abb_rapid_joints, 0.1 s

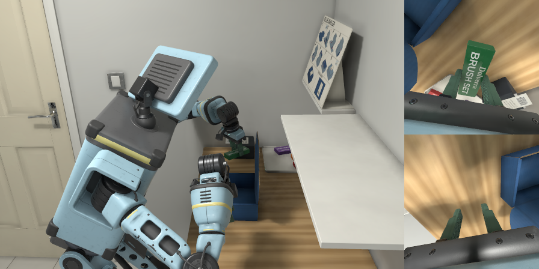R joints 86 32 -46 135 70 -115 85, 403 -122 135, 25 18 -95, 1 98 19, 40. L joints 95 71 -57 128 75 -103 89, 434 360 121, 21 15 -97, -60 80 0, 39. Torso joints 382. Base. Camera 414 -1124 865, -8 91 -41, 100 7 -4
T_ROB_R: MoveAbsJ [86.4,31.8,-46.2,135.3,69.9,-115.0,84.9], vmax, fine, tool0;
T_ROB_R: g_MoveTo 40.0;
T_ROB_L: MoveAbsJ [95.1,70.8,-57.2,128.5,75.2,-102.8,89.3], vmax, fine, tool0;
T_ROB_L: g_MoveTo 38.9;
Set_torso [382.4];
Set_base [0.0,0.0,0.0];

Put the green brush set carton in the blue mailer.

T_ROB_L: MoveAbsJ [95.5,66.3,-57.3,131.5,75.2,-103.8,86.6], vmax, fine, tool0;
T_ROB_L: g_MoveTo 36.6;
Set_base [-0.1,0.0,0.0];
